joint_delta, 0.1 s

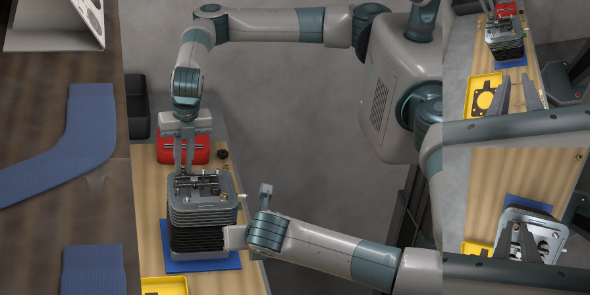R joints 82 23 -86 100 -98 93 162, 587 -56 235, 0 -1 -100, -100 -9 0, 16. L joints 79 78 -82 109 -52 67 -68, 502 323 326, 0 -71 -71, -100 0 0, 24. Torso joints 885. Base. Camera 796 1455 1394, -16 -80 -58, -99 15 6

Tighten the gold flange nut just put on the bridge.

R499499502499500502535484 B500500500
